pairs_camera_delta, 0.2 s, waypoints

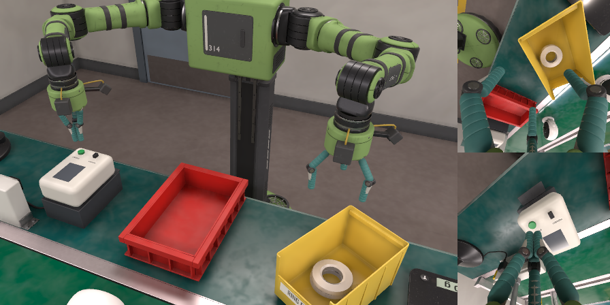R -390 -42 1058, 0 81 58, 92 22 -31, 2. L 223 66 828, 0 81 58, 61 46 -64, 102. Camera 760, 0 -81 -58

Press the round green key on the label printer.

R: position x=+0 y=+21 z=+22 rotation rx=+0.1 ry=+0.0 rz=+0.0 grip=-2 | L: position x=+0 y=+0 z=+1 rotation rx=+0.2 ry=+0.5 rz=+0.2
